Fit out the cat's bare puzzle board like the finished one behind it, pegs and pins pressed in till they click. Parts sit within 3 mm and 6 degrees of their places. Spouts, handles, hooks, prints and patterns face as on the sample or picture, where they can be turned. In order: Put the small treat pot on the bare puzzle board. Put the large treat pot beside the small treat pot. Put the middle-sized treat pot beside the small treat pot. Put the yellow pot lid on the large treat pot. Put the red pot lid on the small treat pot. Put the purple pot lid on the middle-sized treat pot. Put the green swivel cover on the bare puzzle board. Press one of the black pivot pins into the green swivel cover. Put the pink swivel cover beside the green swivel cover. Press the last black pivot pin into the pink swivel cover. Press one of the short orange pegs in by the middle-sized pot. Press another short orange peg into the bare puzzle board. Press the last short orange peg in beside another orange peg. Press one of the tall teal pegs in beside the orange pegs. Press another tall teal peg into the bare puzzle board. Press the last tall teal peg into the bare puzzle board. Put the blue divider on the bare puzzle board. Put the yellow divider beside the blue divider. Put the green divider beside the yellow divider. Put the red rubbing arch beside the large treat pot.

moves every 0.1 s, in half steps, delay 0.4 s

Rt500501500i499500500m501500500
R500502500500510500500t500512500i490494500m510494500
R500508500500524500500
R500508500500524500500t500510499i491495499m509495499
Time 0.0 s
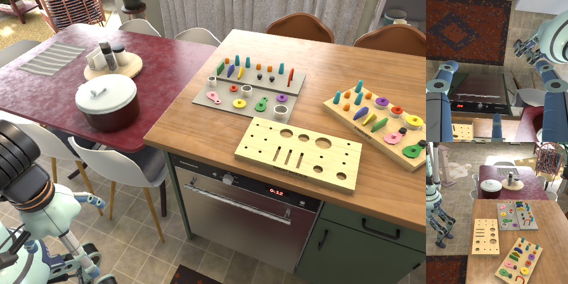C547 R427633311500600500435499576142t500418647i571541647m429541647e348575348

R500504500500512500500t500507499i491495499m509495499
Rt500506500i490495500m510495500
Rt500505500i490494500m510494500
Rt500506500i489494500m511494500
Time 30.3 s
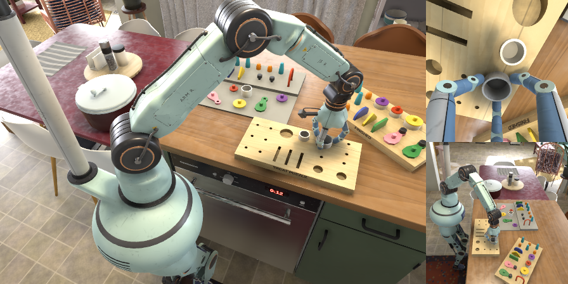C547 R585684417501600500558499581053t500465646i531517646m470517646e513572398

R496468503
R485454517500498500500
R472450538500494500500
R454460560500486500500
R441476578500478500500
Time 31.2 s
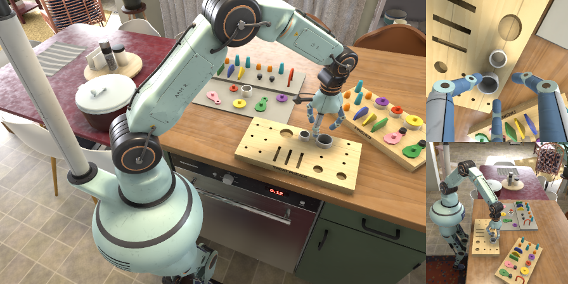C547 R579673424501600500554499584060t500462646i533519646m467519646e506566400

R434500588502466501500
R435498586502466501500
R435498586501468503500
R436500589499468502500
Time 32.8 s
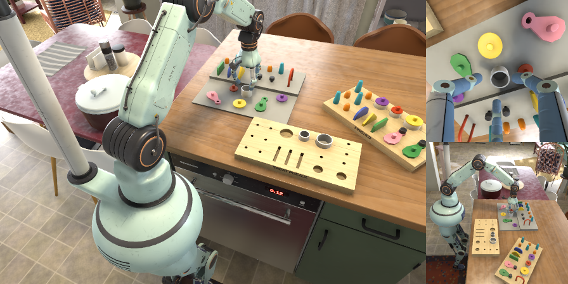C547 R527677494500600499476501597060t500462646i533519646m467519646e484569432

R500502500m501500500
R500512500t500503500i495497499m505497499
R500524500t500499500i500500501m501500500
R499530502t500503500i496498500m504498499
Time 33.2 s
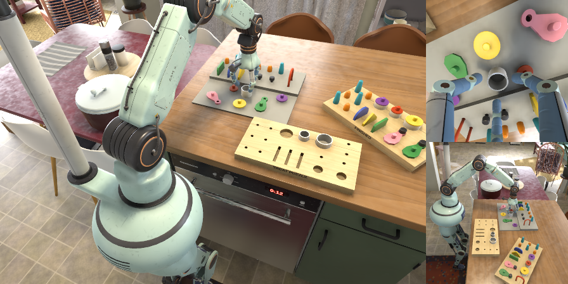C547 R526679494499600500475500597060t500462646i533519646m467519646e484570433

R499528502t500500501i501501501m499501501
R500516500
hold
hold
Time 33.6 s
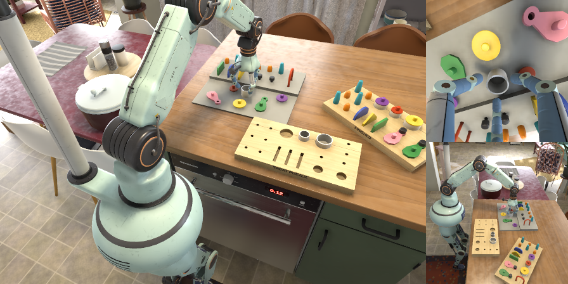C547 R526682494499600500475500597056t500463646i531518646m469518646e484571434

R500500500t500506500i495497500m505497500
hold
Rt500506500i495497500m505497500
Rt500506500i495497500m505497500
Rt500502499i498499499m502499499
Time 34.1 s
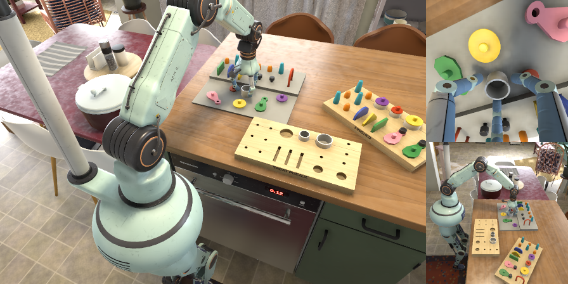C547 R526685494499600500475500597057t500464647i531518647m468518647e485573435

Rt500505498i494496498m506496498
Rt500507497i491494496m509495496
R500498500t500507498i491495497m509495497
R500492500
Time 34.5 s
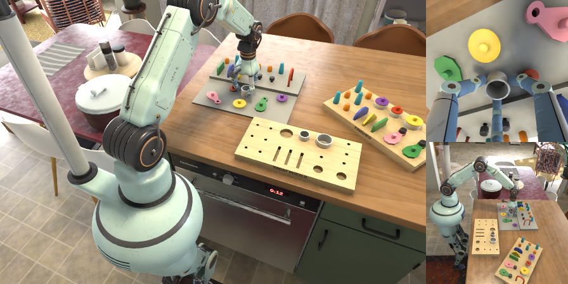C547 R526685494499600500475500597043t500471647i526515647m474515647e485573435

R501480498
R504470491500502500500
R513464470
R523462449500502500500
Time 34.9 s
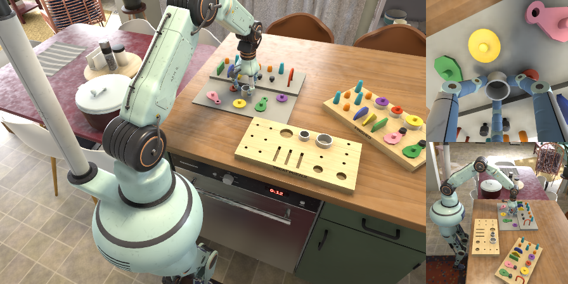C547 R526685494499600500475500597039t500473646i524514646m476514646e485573435

R534468428500504500500
R540476415500508500500
R540482411498508499500
R542488407498508499500
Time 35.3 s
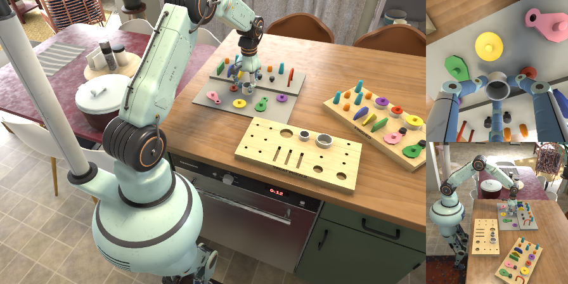C547 R527679492499600500476500597039t500473646i524514646m476514646e484569431

R544490408500508500500
R544492408499508502500
R543492405497508501500
R542494407498508499500
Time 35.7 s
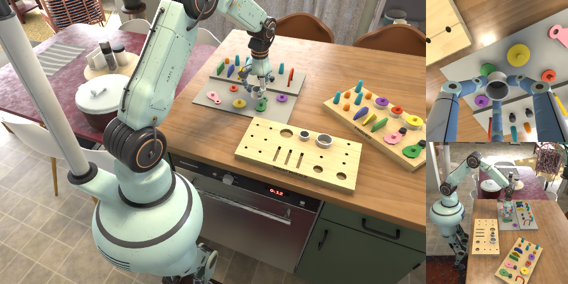C547 R536674474500600500480500598039t500473646i524514646m476514646e486562421

R544500408498508499500
R541506413498508499500
R535516426
R526524444498504499500
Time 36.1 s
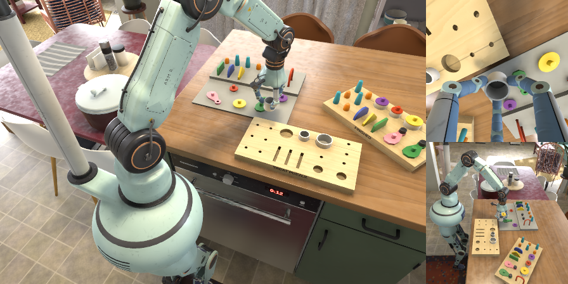C547 R545672454499600500486500599039t500473646i524514646m476514646e488557411

R516528468
R507526486
R502514496
R500504500500500500500
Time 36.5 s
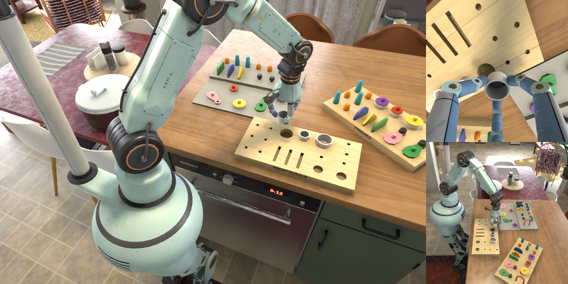C547 R554673435499600500491500600039t500473646i524514646m476514646e492556403

hold
hold
R500504500
R500510500
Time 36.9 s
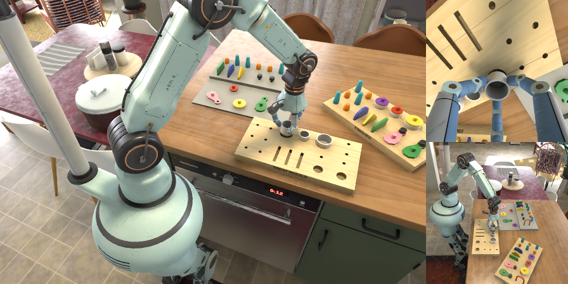C547 R556678430499600500493500600039t500473646i524514646m476514646e495558403

R500514500
R500514500
R500516500501500498500
R500518500
R500514500
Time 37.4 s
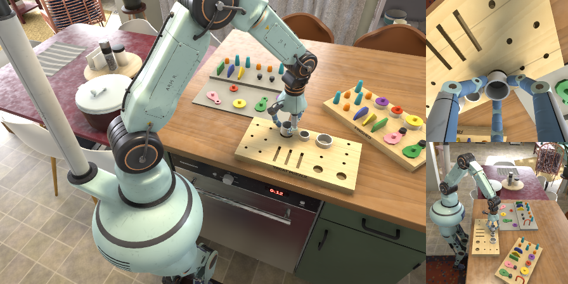C547 R556679430499600500493500600039t500473646i524514646m476514646e496559403

R500508500
R500504500
hold
hold
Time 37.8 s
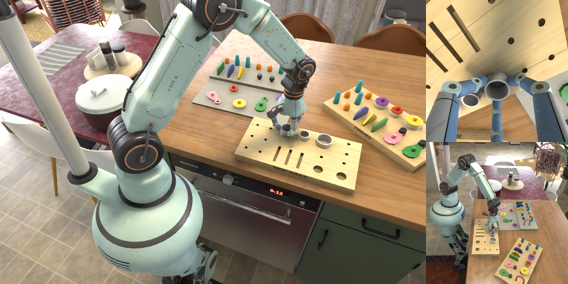C547 R556683430500600500493500600039t500473646i524514646m476514646e497560404

Rt500504499i494496498m506496498
Rt500502500i498499500m502499500
Rt500499500i501501500m499501500
Rt500497500i503502500m497502500
Rt500495500i504502500m496502500
hold
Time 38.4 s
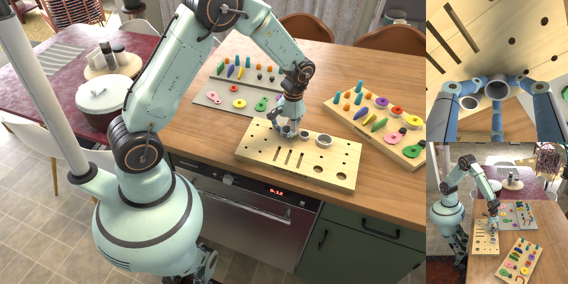C547 R556684430500600500493500600039t500473646i524514646m476514646e498560404

Rt500497500
Ri502501500m498501500
R500498500t500499500
R500484500t500499500
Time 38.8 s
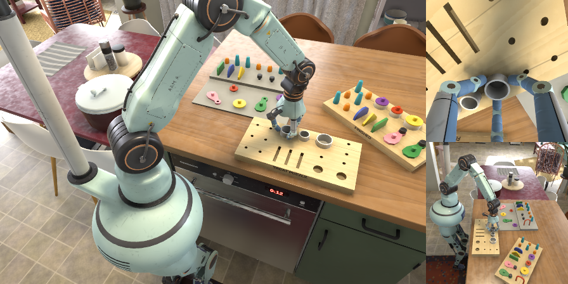C547 R556684430500600500493500600046t500469647i527516646m473516647e498560404

R496468503
R485456517
R470452537499498502500
R453462559499494502500
R438478579500490500500
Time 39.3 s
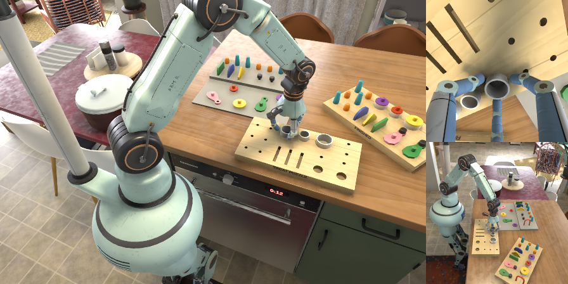C547 R556682430500600500493500600052t500466647i530517647m470517647e497560403

R433490585500490500500
R432496587500490500500
R433502585502490501500
R433504585502490501500
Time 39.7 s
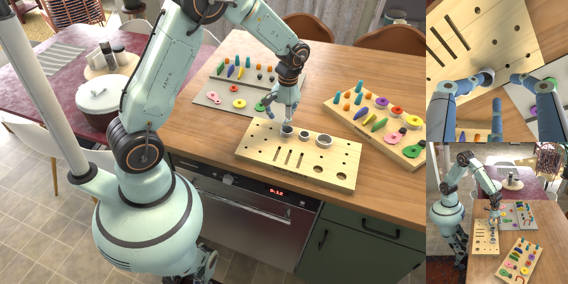C547 R550673438500600500491500600053t500466647i530517647m470517647e490555404

R433510585501490503500
R436516582501490503500
R445524569502492501500
R457530555
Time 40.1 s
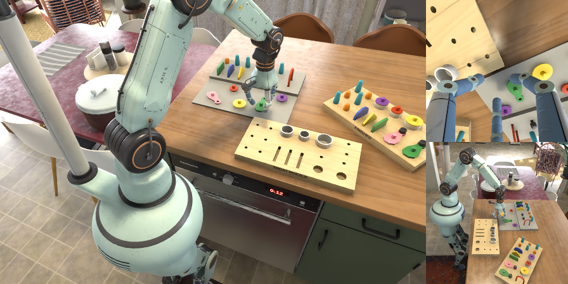C547 R535672457500600499483501599053t500466647i530517647m470517647e483555411

R475534532
R488530514
R498516504
R500504500500498500500
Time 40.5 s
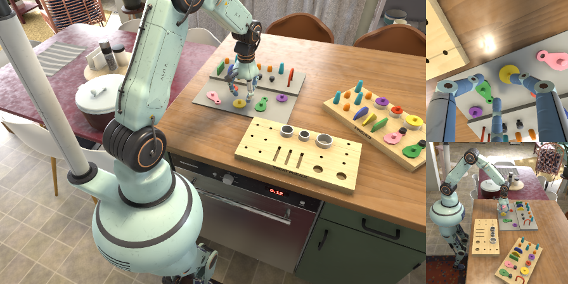C547 R521675474500600499476501597053t500466647i530517647m470517647e479558420

hold
hold
R500506500t500506500i495497500m505497500
R500510500t500512500i490494500m511494500
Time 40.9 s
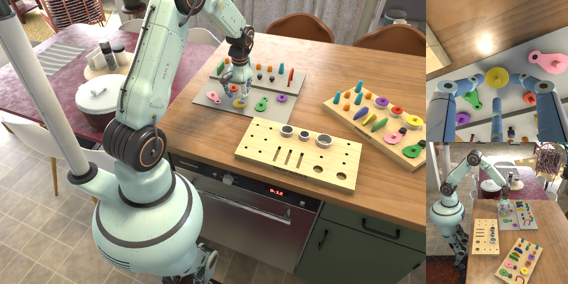C547 R518681479500600500476500597053t500466647i530517647m470517647e479561425

R500512500t500512500i490494500
R500512500t500503499i496498499m504498499
R500514500t500506498i491495497m508495497
R500512500t500502499i498499499m502499499
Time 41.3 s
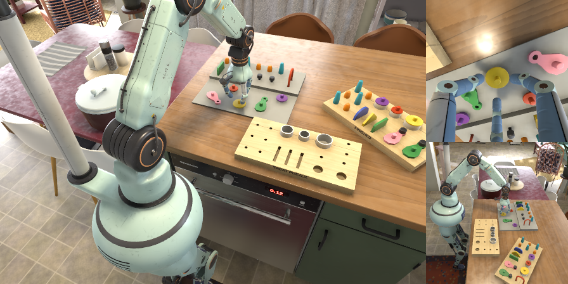C547 R518682479500600500475500597050t500467647i529517647m471517647e479561425

R500512500t500505499i495497498m505497498
R500510500t500505499i495497498m505497498
R500508500t500504499m505497498
Rt500498501i502501501m498501501
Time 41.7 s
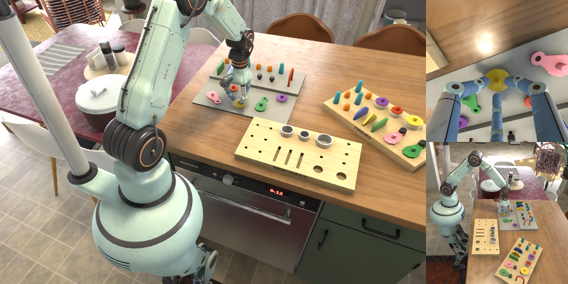C547 R518684479500600500475500597029t500477646i519511646m481511646e480562426

Rt500495502i505503503m495503503
Rt500496502
Rt500504501i498499502m502499502
Rt500503500i499500500m501500500
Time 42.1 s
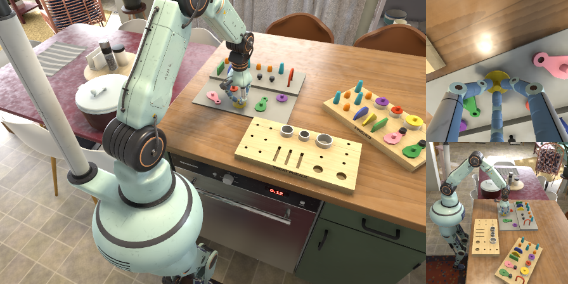C547 R518687479500600500475500597015t500484644i513508644m487508644e481563427

Rt500505498i494497497m506497497
Rt500505500i496497500m504497500
Rt500503501i498498501m502498501
Rt500503501i498499501m502499501
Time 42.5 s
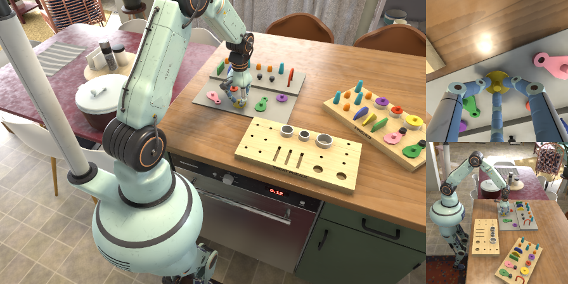C547 R518687479500600500475500597024t500480647i517510647m483510647e481563427

Rt500499500i496498500m504498500
Rt500502499i497498499m503499499
Rt500506497i494496496m506496496
Ri494497496
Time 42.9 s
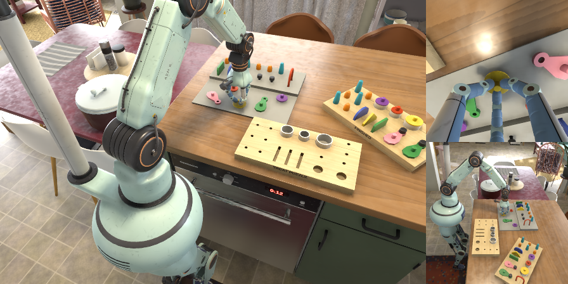C547 R518687479500600500475500597013t500486646i513507646m487507646e481563427

Rt500505498m506497497
R500496500
R500492500
R503482499
R508470493
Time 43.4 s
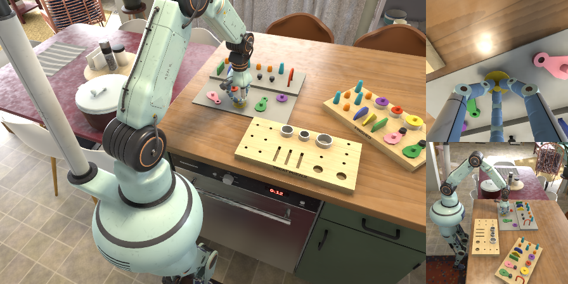C547 R518687479500600500475500597010t500487646i512506646m489506646e481563427

R521462479500502500500
R537462462499504502500
R555466449499506502500
R566474439500510500500
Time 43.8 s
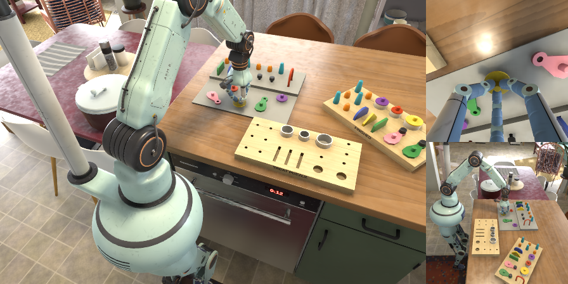C547 R518685479500600500475500597010t500488646i512507646m489507646e480562426

R572480433500512500500
R574484432498512499500
R575486430498514499500
R575488430498514499500
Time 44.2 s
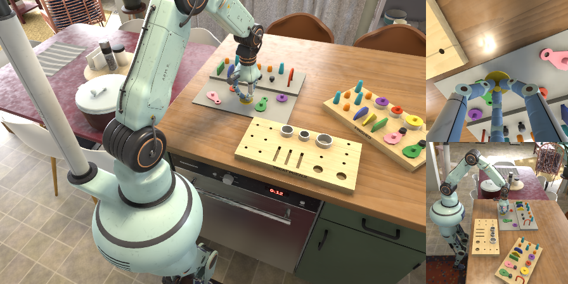C547 R526677471499600500478500597010t500488646i512507646m489507646e481558420

R574488432499512497500
R574488432501512498500
R573488434500514500500
R574488432498514499500
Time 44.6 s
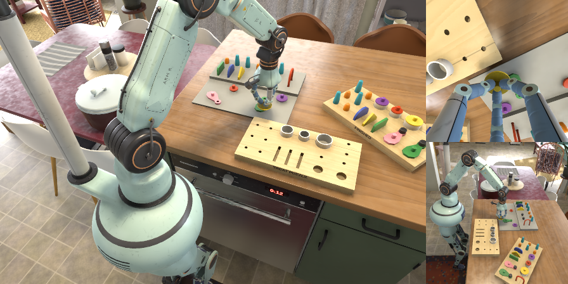C547 R542673456499600500487500599010t500488646i512507646m489507646e487557412

R574490432498512499500
R574492432498512499500
R574496432498512499500
R572502433500510500500
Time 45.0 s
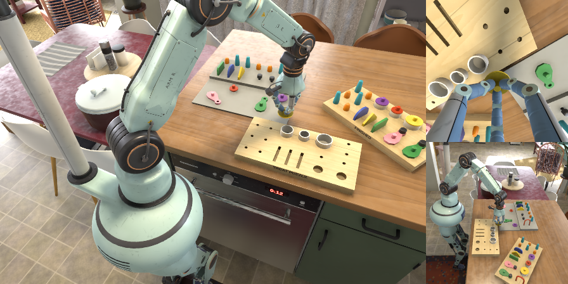C547 R558670441499600500497500600010t500488646i512507646m489507646e494559406

R559514445501506498500
R545522460499504497500
R527526478
R511524492
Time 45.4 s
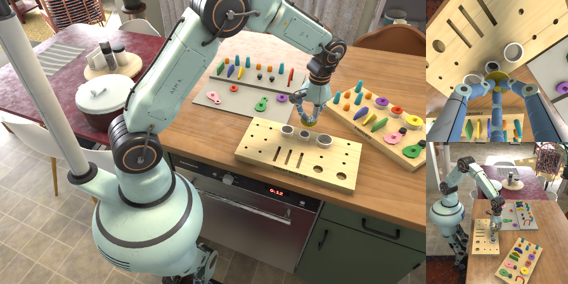C547 R574668426499600500506500600010t500488646i512507646m489507646e503563400

R502516496i494498497m506498497
hold
hold
hold
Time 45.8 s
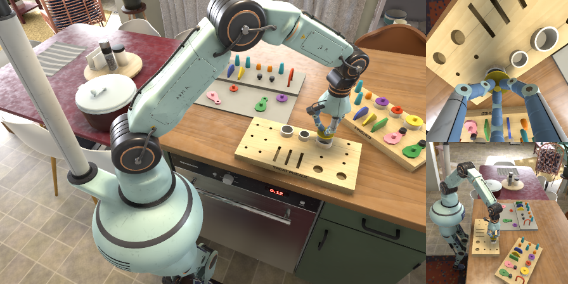C547 R585673417499600500510500600010t500488646i512507646m489507646e510568397

R501504503
R501508503
R500510500
R500510500
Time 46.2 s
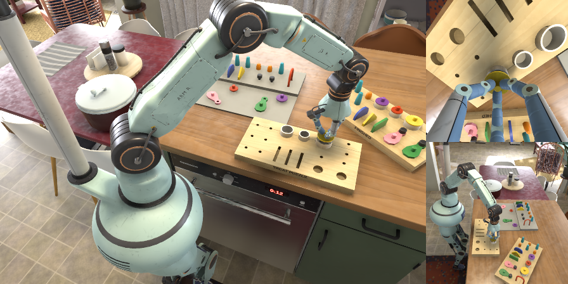C547 R585675416500600500510500600010t500488646i512507646m489507646e510569397

R500510500
R500510500
hold
R500502500502500501500
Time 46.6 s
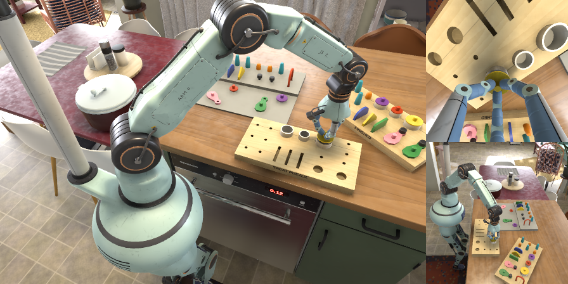C547 R585676417500600500510500600010t500488646i512507646m489507646e511570397

hold
hold
Rt500503498i495498498m504498498
Rt500501499i498499499m502499499
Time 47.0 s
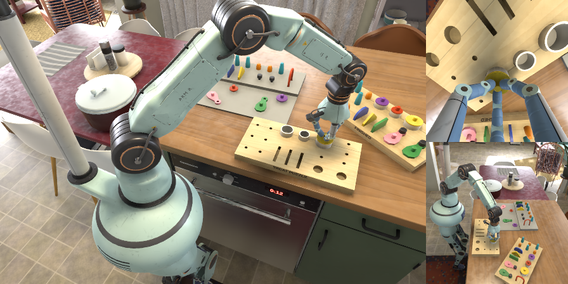C547 R585678417500600500510500600010t500488646i512507646m489507646e512570397

Rt500499500i501501500m499501500
Rt500497500i503502500m497502500
Rt500495500i504502500m496503500
Rt500493500i506503500m495503500
Ri504502500m496502500
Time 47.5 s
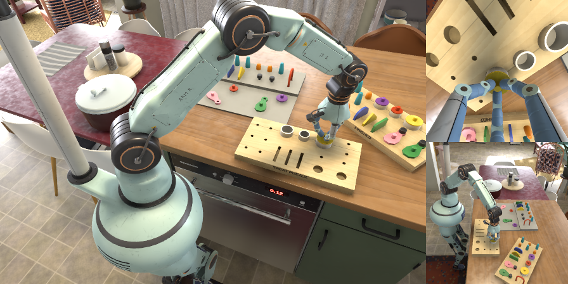C547 R585678417499600500510500600010t500488646i512507646m488507646e512571397

hold
R500498500
R500484500
R496470503
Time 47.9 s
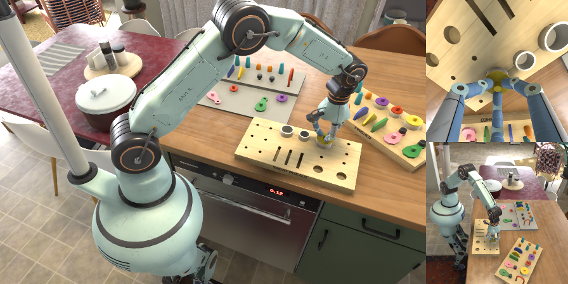C547 R585678417499600500510500600020t500482646i516510646m485510646e512571397

R485460517
R471458535500498500500t500499501
R454468555500494500500
R442482572500490500500
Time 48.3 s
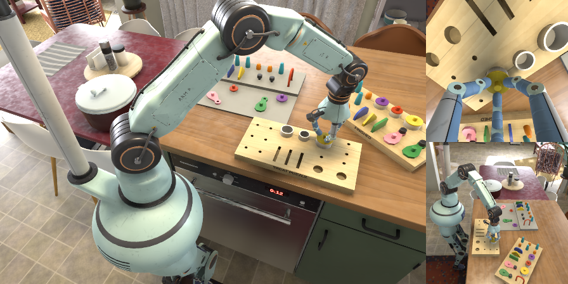C547 R585677417499600500510500600025t500480646i518511646m482511646e511570397

R434494579499488502500
R433500580499486502500
R436504578500484500500
R436506578500484500500
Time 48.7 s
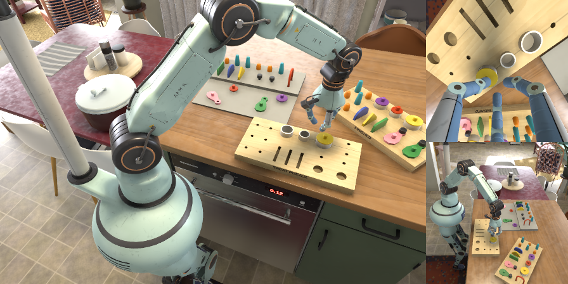C547 R579669424500600500508500600026t500479647i518511646m482511646e505565399

R433506580502484501500
R436506580502484501500
R436506578500484500500
R436506580500484500500
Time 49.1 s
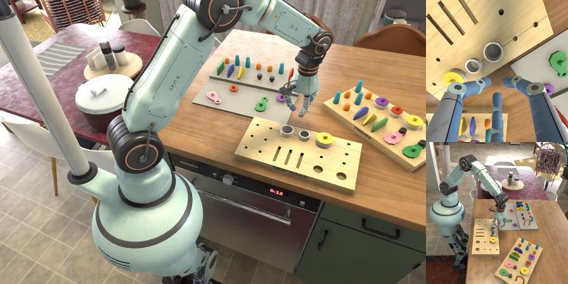C547 R565668441500600500498500600026t500479647i518511646m482511646e497561406

R436504578502484501500
R436504578501484503500
R436506580501482503500
R436506580500482500500
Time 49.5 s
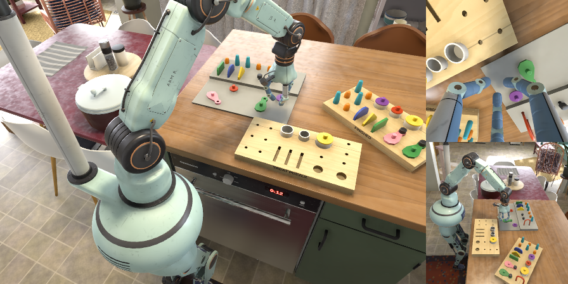C547 R550670459500600499485501599026t500479647i518511646m482511646e491560414

R435508581500484500500
R435508581502486501500
R437514576502488501500
R441520573502490501500
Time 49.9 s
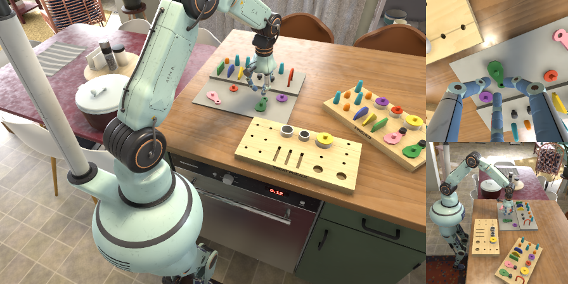C547 R536671476499600499473501596026t500479647i518511646m482511646e485562421

R452528561502492501500
R464532545
R478532527500498500500
R490528511
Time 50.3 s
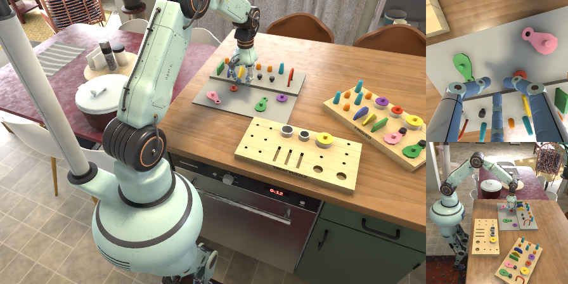C547 R522673494500600499462501593026t500479647i518511646m482511646e480566430

R499516502
R500506500502500501500
hold
hold
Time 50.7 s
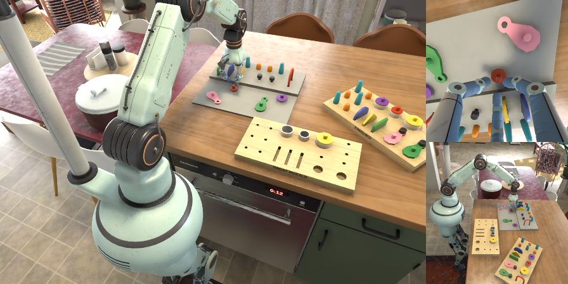C547 R513679504500600499459501591026t500479647i518511646m482511646e478571438

R501510498
R501520498
R500524500
R500520500
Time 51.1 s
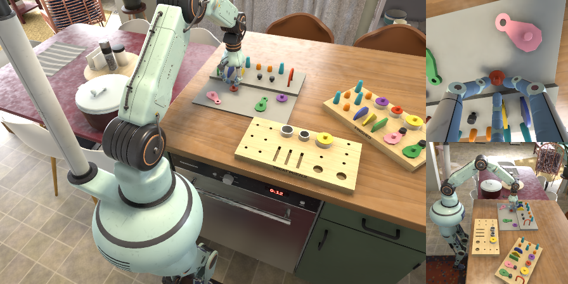C547 R513682504500600500459500591026t500479647i518511646m482511646e478572438

R500512500
hold
hold
Rt500507500i496497501m504497501
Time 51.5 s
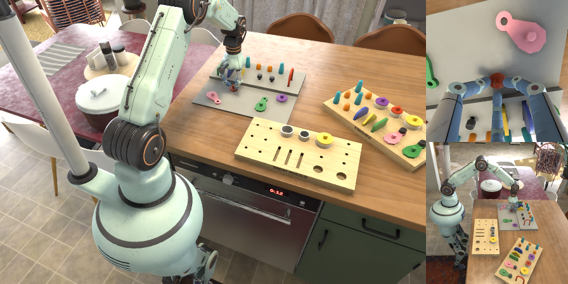C547 R513685504499600500459500591026t500479647i518511646m482511646e479574439

Rt500504499i499499500m501499500
Rt500506498i494496498m506496498
Rt500505500i495497500m505497500
Rt500504501i497498501m503498501
Rt500503501i497498501m503498501
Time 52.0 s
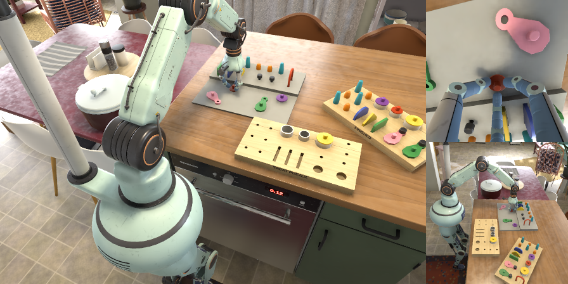C547 R513687504499600500459500591024t500480647i517510647m483510646e479574440

Rt500501499i499499499m501499499
Rt500504498i494497497m505497497
Rt500505497i493496496m507496496
R500498500
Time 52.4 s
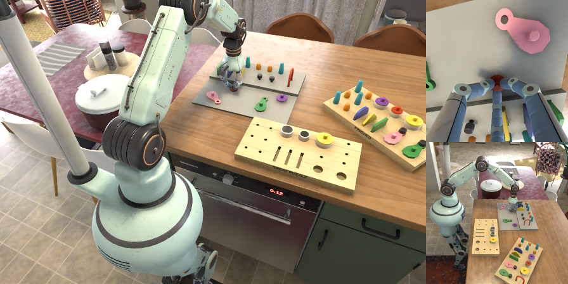C547 R513687504500600500459500591012t500487647i513507647m488507647e479574440

R500494500
R502480496
R507468490
R521460472500502500500
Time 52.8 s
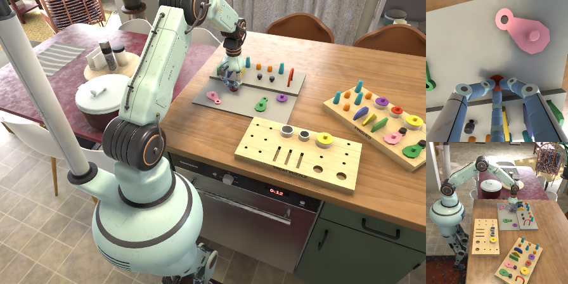C547 R513687504499600500459500591010t500488646i512507646m488507646e479574440

R533460452500506500500
R547466432500510500500
R556474419500514500500
R561480414498516499500
